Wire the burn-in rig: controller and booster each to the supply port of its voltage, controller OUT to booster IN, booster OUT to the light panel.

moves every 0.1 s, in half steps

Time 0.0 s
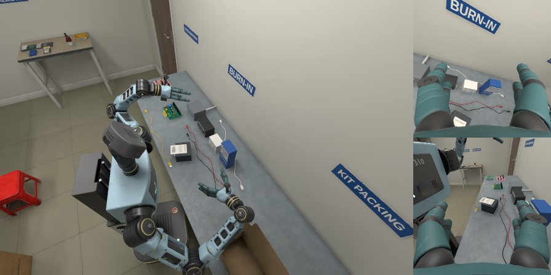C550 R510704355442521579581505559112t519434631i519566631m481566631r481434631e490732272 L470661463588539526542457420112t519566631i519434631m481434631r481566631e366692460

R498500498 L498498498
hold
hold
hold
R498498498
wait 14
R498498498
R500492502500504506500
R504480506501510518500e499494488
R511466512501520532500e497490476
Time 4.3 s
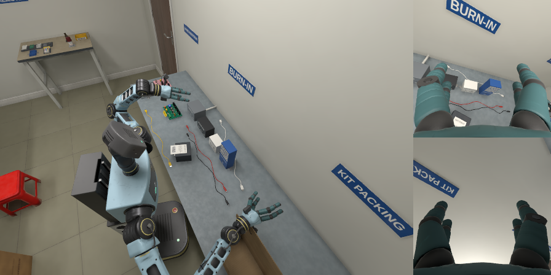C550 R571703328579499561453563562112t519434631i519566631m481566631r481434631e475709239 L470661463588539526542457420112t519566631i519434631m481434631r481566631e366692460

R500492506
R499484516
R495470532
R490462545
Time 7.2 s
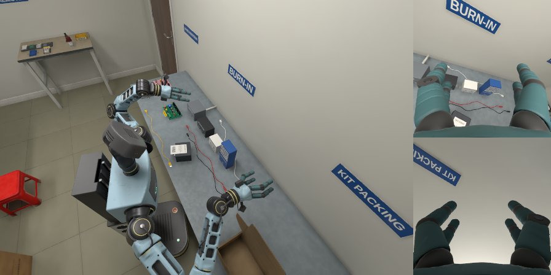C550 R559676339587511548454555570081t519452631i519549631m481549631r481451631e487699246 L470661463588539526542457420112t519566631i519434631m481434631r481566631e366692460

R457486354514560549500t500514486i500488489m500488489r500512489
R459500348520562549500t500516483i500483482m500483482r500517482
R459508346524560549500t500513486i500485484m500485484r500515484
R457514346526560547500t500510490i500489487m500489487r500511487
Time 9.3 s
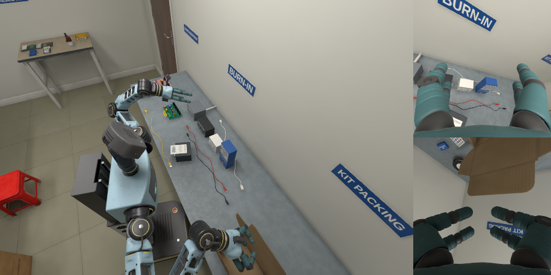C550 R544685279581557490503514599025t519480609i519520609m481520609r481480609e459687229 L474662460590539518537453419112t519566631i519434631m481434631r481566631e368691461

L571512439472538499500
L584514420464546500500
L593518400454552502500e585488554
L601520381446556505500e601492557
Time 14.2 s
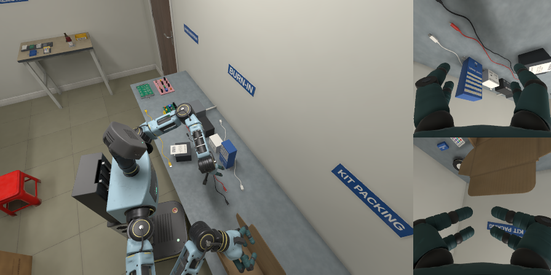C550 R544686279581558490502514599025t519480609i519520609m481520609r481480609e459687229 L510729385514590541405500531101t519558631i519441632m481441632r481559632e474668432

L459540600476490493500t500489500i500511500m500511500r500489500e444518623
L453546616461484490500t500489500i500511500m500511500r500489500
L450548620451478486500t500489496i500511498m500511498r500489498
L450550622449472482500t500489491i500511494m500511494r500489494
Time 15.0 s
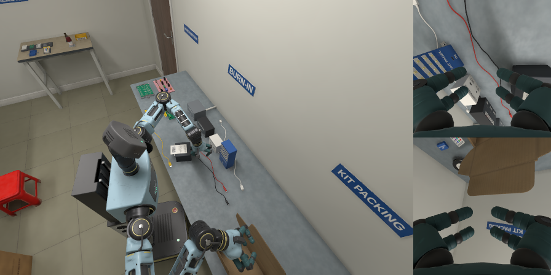C550 R544685279581557490502514599025t519480609i519520609m481520609r481480609e458686229 L497744421523597507403523499041t519527612i519471615m481471615r481529615e437682474

L477524561492478498500t500492496i500508493m500508493r500492493
L486514535t500497498i500507496m500507496r500493496
Lt500497499i500502498m500502498r500498498
Li500502499m500502499r500498499
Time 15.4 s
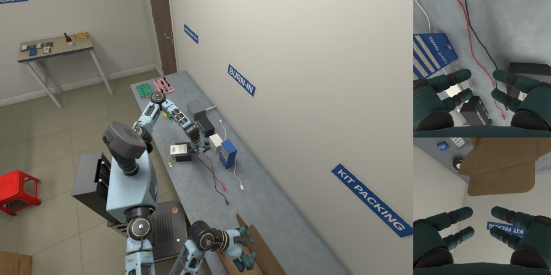C550 R544686279581558490502514599025t519480609i519520609m481520609r481480609e459686229 L494746427523597506403523492029t519522609i519477610m481477610r481523610e428686477

Li500502498m500503498r500498498
Lt500496498i500507496m500507496r500493496
Lt500498500i500503499m500503499r500497499
Lt500500501i500500501m500500501r500500501 B499504501
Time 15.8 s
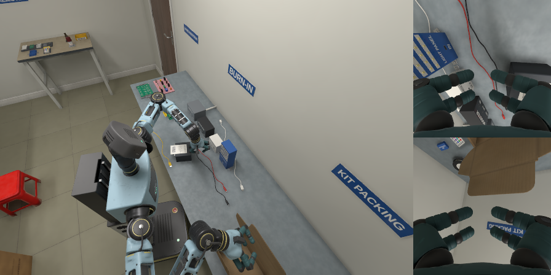C550 R544686279581558490502514599025t519480609i519520609m481520609r481480609e459686229 L494746427522597506403523492022t519519608i519481607m481481607r481519607e428686477

Lt500502501r500502502 B495516503
B491530505
B489536506
B491531505
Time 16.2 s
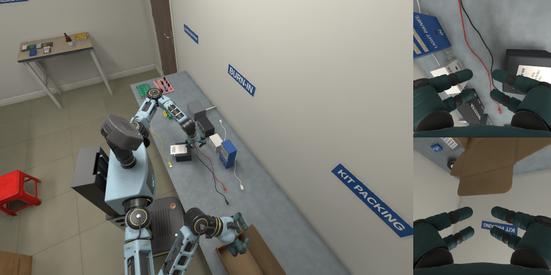C550 R538685293581557491501514599025t519480609i519520609m481520609r481480609e455686239 L487746440523597506403523490026t519521609i519479609m481480609r481521609e420686487

B495517503
L505498488502500500500
hold
hold
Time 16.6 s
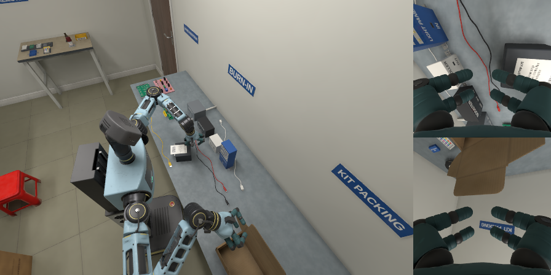C550 R538686294581558491501513599025t519480609i519520609m481520609r481480609e453686243 L486746440522597507403523490026t519521609i519479609m481480609r481521609e419686491

hold
hold
hold
hold
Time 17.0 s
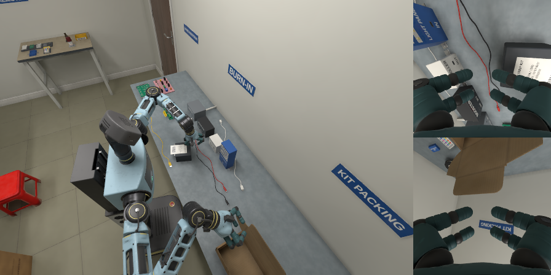C550 R537685296581557491501514599025t519480609i519520609m481520609r481480609e453686243 L485746442523597507403523490026t519521609i519479609m481480609r481521609e418686490

hold
hold
hold
hold
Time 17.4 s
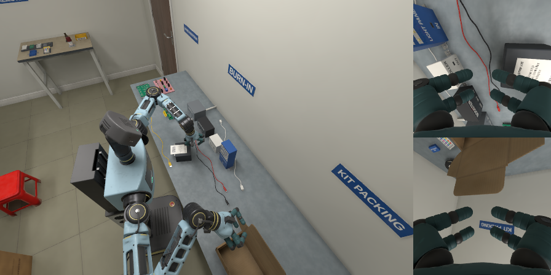C550 R538686295581558491501514599025t519480609i519520609m481520609r481480609e453686243 L486746441523597507403523490026t519521609i519479609m481480609r481521609e418686490

L491506518498494500500
L484516539496486500500
L471532573496474500500
L459544602494464504500
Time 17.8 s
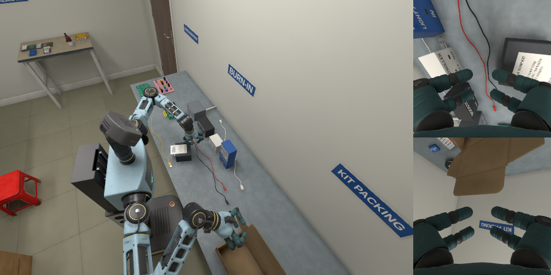C550 R538686295581558492501514599025t519480609i519520609m481520609r481480609e453686243 L483749448522597507404523481026t519521609i519479609m481480609r481521609e413688491

L450554622493458512500
L446558633491458518500
L444560635489460525500
L444560635487464529500
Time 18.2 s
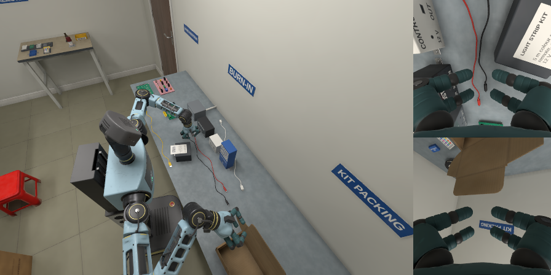C550 R538685295581557492501514599025t519480609i519520609m481520609r481480609e453686243 L475759469511599505410512459026t519521609i519479609m481480609r481521609e399692492

L448558625487472525500
L451554608491480518500
L462546580
L474536551
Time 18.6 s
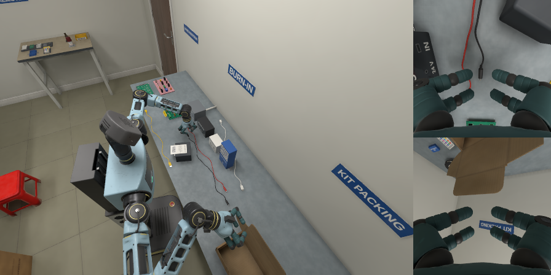C550 R538685295581557491501514599025t519480609i519520609m481520609r481480609e453686243 L468767486500600500414500449026t519521609i519479609m481480609r481521609e394693491

L485522527
L494512510
L498504502500500500500
hold
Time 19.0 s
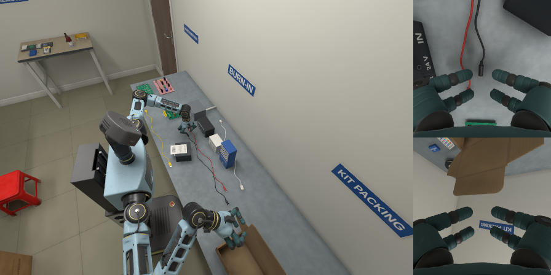C550 R538685295581557491501514599025t519480609i519520609m481520609r481480609e453686243 L467770488500600500414500449026t519521609i519479609m481480609r481521609e393693491

hold
L498498500
hold
L500504498
L504514492500502500500
L507532486500504500500
L511550479500508500500
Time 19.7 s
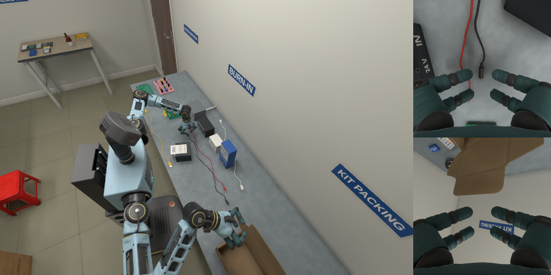C550 R538685295581557491501514599025t519480609i519520609m481520609r481480609e453686243 L468772487500600500414500450026t519521609i519479609m481480609r481521609e395693491

L511564479500510500500
L509568482
L505560488502506498500
L502544492
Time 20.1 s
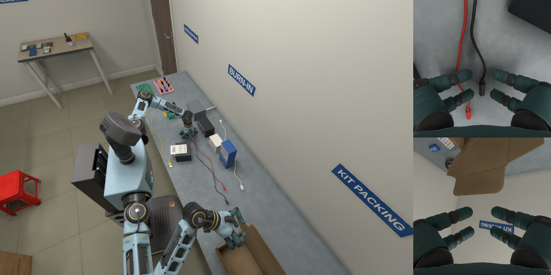C550 R538686295581558491501514599025t519480609i519520609m481520609r481480609e453686243 L469782484500600500412499453026t519521609i519479609m481480609r481521609e401694492

L500528496
hold
hold
hold
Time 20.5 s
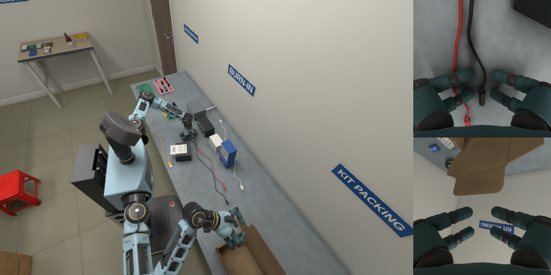C550 R538685295581557491501514599025t519480609i519520609m481520609r481480609e453686243 L470786484500600500411500454026t519521609i519479609m481480609r481521609e402695492

L498500500
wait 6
L498504498
L498508498
Lt500500501
hold
L500508500t500500501
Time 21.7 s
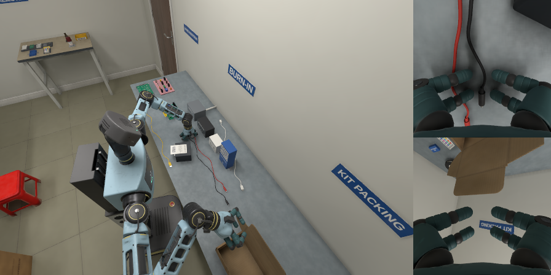C550 R538685295581557491501514599025t519480609i519520609m481520609r481480609e453686243 L470786484501600500411501454025t519521609i519479609m481480609r481520609e402695492

Lr500501501
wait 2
Lt500496501i500505501m500505501r500496501
hold
Lt500496500m500505500
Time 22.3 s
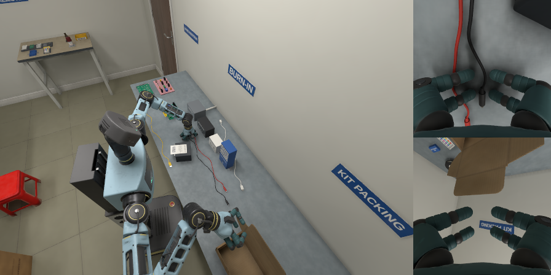C550 R538686295581557491501514599025t519480609i519520609m481520609r481480609e453686243 L470786484501600500411501454018t519517609i519483609m481483609r481517609e402695492

L498508500t500495500i500505500m500505500r500495500
Li500505500m500505500
Lt500496501r500496501
Lt500496501i500504501m500504501r500496501
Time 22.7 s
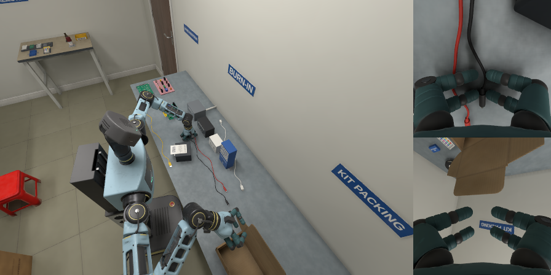C550 R538686295581557491501514599025t519480609i519520609m481520609r481480609e453686243 L470786484501600500411501454009t519512608i519488608m481488608r481513608e402695492

Lt500496501i500504501m500499501r500501501
Lt500496501i500504501
Lt500496501i500504501
Lt500496501i500504501
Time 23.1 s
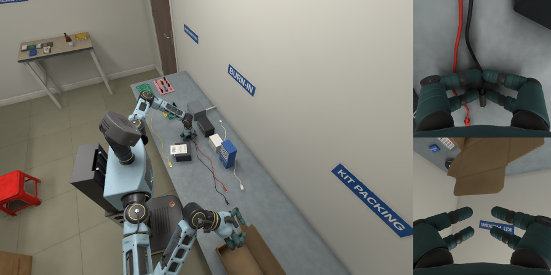C550 R538686295581557491501514599025t519480609i519520609m481520609r481480609e453686243 L470786484501600500411501454000t519507608i519492608m481488608r481513608e402695492

Lt500496501i500504501
Lt500495501i500505501
Lt500499500i500505500
Lt500498498i500504497m500504498r500496498
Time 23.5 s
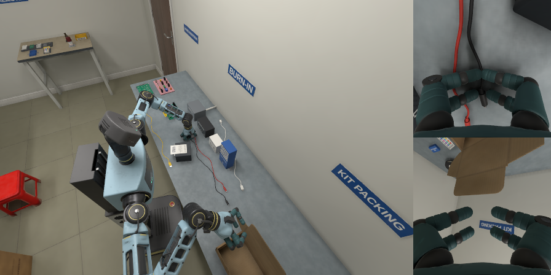C550 R538686295581557491501514599025t519480609i519520609m481520609r481480609e453686243 L470786484501600500411501454000t519506610i519493610m481487609r481514609e402695492

L498510500500500502500t500495496i500508494m500508495r500492496
Lt500493495i500511492m500511493r500489493
Lt500493495i500510493
L496506500
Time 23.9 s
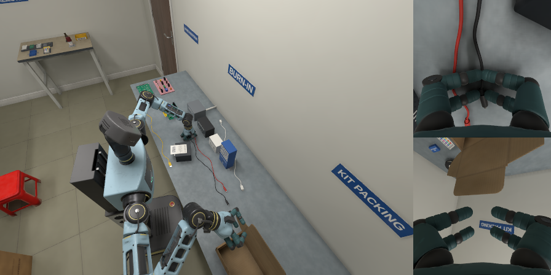C550 R538686295581557491501514599025t519480609i519520609m481520609r481480609e453686243 L470786484500600500411500454000t519505608i519494608m481490608r481511607e403695492

hold
L496502500
L496496500
L496488500
L498478500
L498462500t500495498i500507496m500506497r500495497
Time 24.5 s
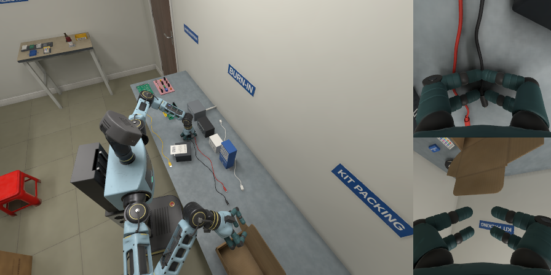C550 R538685295581558491501514599025t519480609i519520609m481520609r481480609e453686243 L470785484500600500411500454000t519505608i519493608m481490608r481511608e402695492

L498448500t500497499i500504498m500503499r500497499
L498442500m500503498
L498444500i500505497m500504498
L500456498t500496497i500507496m500505497r500495497
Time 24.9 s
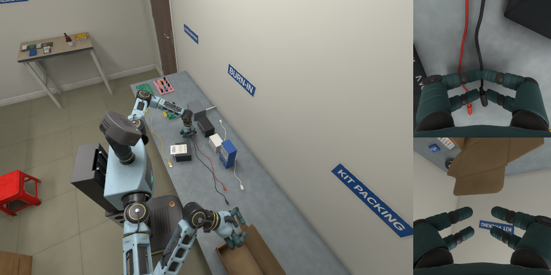C550 R538685295581557491501514599025t519480609i519520609m481520609r481480609e453686243 L470776484500600500411500454000t519506609i519493609m481489609r481512609e398694492

Li500506496m500504497r500496497
hold
L498496500
hold
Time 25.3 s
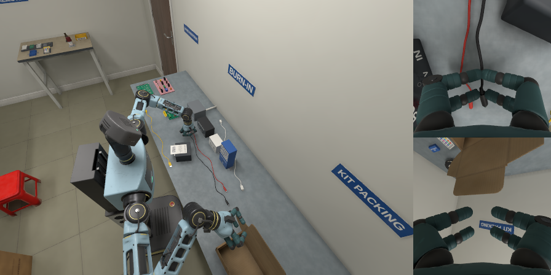C550 R538685295581557491501514599025t519480609i519520609m481520609r481480609e453686243 L470773484500600500411500454000t519506609i519493609m481489608r481512608e397693491

L498498500
hold
L500498500
L510498500500506500500
L520496499500516500500
L520498499500540500500
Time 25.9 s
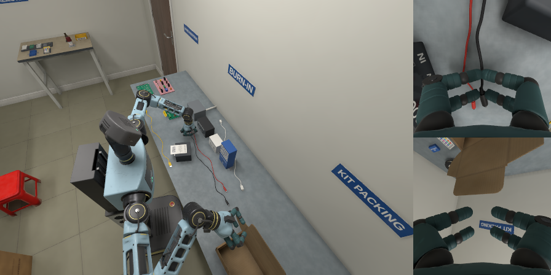C550 R538685295581557491501514599025t519480609i519520609m481520609r481480609e453686243 L471773484500600500409500458000t519506609i519493609m481489608r481512608e399693492

L512498501500562500500
L504500502500578500500
L498502502500584498500m500505497r500495497
L496504502500588498500t500495496i500507494m500506496r500494496
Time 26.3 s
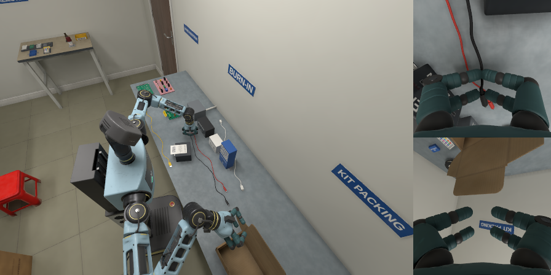C550 R538685295581557491501514599025t519480609i519520609m481520609r481480609e453686243 L473773484500600500400500499000t519506609i519493609m481489608r481512608e400693492

L494504504500590500500i500508494m500507496r500493496
L494504506502590500500t500494495i500509493m500508494r500492494
L496504510502590500500t500493495i500510492m500509494r500491494
L497504512500590500500
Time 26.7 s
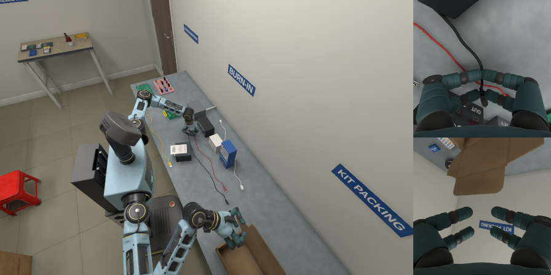C550 R538685295581557491501514599025t519480609i519520609m481520609r481480609e453686243 L472774485500600500412500547000t519505609i519493609m481490608r481511608e400694492

L497504512500590500500m500509494
L497504514500590500500i500511492r500491494
L499504514500588500500
L503506516502582500500
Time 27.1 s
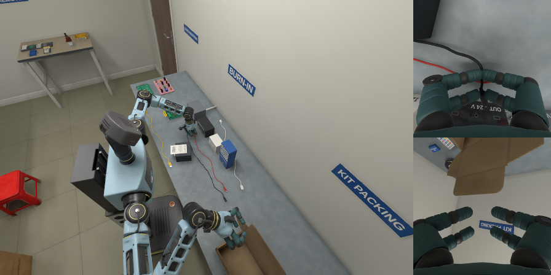C550 R538685295581557491501514599025t519480609i519520609m481520609r481480609e453686243 L472775488500600500444500583000t519505609i519493609m481490608r481511608e400694492

L505506516502572500500
L511510516502554500500
L517512515500532500500
L515510511500516500500
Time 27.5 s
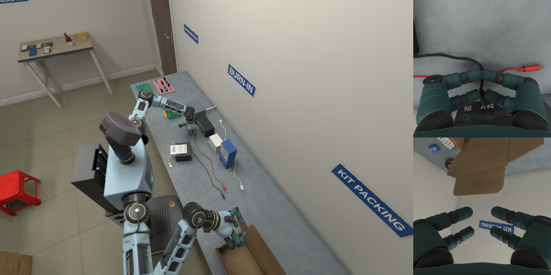C550 R538685295581557491501514599025t519480609i519520609m481520609r481480609e453686243 L474777490500600500470500595000t519505609i519493609m481490608r481511608e402694492

Lt500495496i500508494m500506496r500494496
Lt500497498i500505497m500503498r500497498
hold
hold
L504500504t500495496i500507495m500505496r500495496
